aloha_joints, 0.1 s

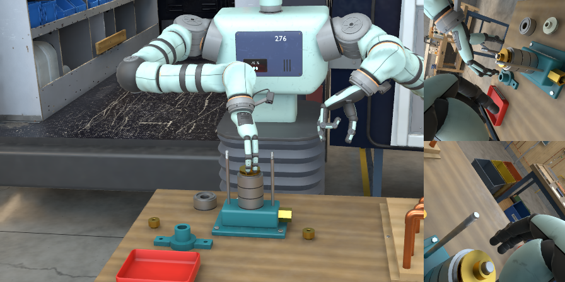R joints 78 35 -68 103 74 -94 97, 505 -1 164, 1 -1 -100, 97 26 1, 63, tips 13 2 105, 19 78 106, 3 77 106. L joints 52 52 -23 97 116 -92 -34, 533 191 237, 42 -3 -91, 8 100 0, 26, tips 13 -13 104, 13 -65 105, 5 -37 62. Torso joints 301. Base. Camera 1831 192 673, -93 -19 -32, -19 98 -4
[0.914, 0.914, -0.403, 1.696, 2.024, -1.609, -0.594, 0.32, 0.013, -0.013, 0.104, 0.013, -0.065, 0.105, 0.005, -0.037, 0.062, 1.356, 0.616, -1.183, 1.798, 1.289, -1.636, 1.696, 0.78, 0.013, 0.002, 0.105, 0.019, 0.078, 0.106, 0.003, 0.077, 0.106, 0.301, 0.000, 0.000, 0.000]

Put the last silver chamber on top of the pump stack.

[0.914, 0.914, -0.403, 1.696, 2.024, -1.609, -0.593, 0.32, 0.013, -0.012, 0.104, 0.013, -0.065, 0.105, 0.005, -0.037, 0.063, 1.419, 0.658, -1.148, 1.838, 1.400, -1.694, 1.715, 0.87, 0.013, -0.003, 0.105, 0.017, 0.080, 0.105, 0.003, 0.081, 0.106, 0.301, 0.000, 0.000, 0.000]
